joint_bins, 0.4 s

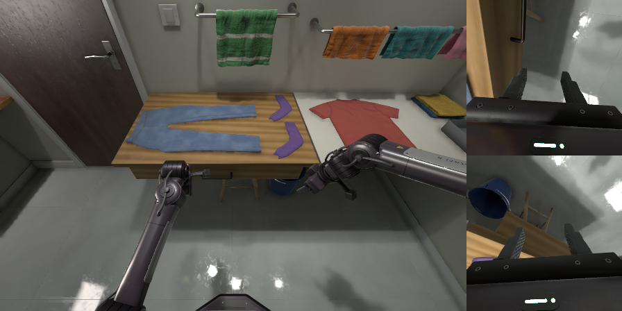R joints 83 61 -105 97 -49 -7 79, 529 -274 821, 28 18 -94, -68 73 -6, 64. L joints 6 2 -11 95 12 -79 93, 556 176 779, 37 1 -93, -93 -5 -37, 55. Torso joints 719. Base. Head 0 48. Camera 134 -1 1428, 67 0 -74, 0 -100 0

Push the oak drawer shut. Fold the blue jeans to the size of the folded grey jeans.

127 131 127 119 133 136 109 135 143 126 162 125 118 84 107 127 128 128 128 128 128 128
